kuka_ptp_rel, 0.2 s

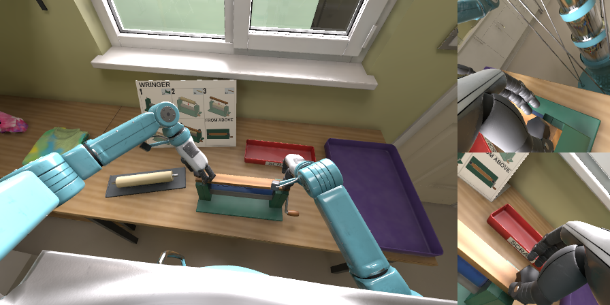R joints 8 13 -27 112 -3 -78 30, 427 -146 928, 0 0 -100, 100 0 0, 43, tips 23 19 125, 21 77 126, 4 77 125. L joints 46 29 -56 76 87 -83 -88, 410 141 928, 1 0 -100, 50 87 0, 48, tips 11 -14 124, 21 -77 125, 4 -77 125. Torso joints 448. Base. Head 6 54. Camera 102 8 1495, 58 6 -81, 11 -99 0

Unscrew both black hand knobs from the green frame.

R: PTP_REL {A1 -0.77, A2 0.14, A3 -0.01, A4 0.89, A5 -0.37, A6 -0.23, A7 0.31}
R: GRIP(49.0)
R: SET_thumb({thumb_x -2.2, thumb_y -2.0, thumb_z 0.2})
L: PTP_REL {A1 0.75, A2 -0.59, A3 0.35, A4 -2.48, A5 0.63, A6 -0.84, A7 -1.94}
L: GRIP(47.8)
L: SET_thumb({thumb_x 1.6, thumb_y -0.8, thumb_z 0.2})
